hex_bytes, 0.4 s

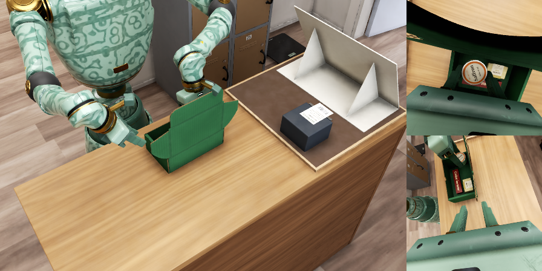R -180 844 797, 49 81 33, 57 -1 -82, 33. L -7 944 961, 16 97 -20, -80 1 -60, 52. Base. Camera 1052, 0 72 69, 100 0 0

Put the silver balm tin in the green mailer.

800800800800800800B21802810814800800800919800800800
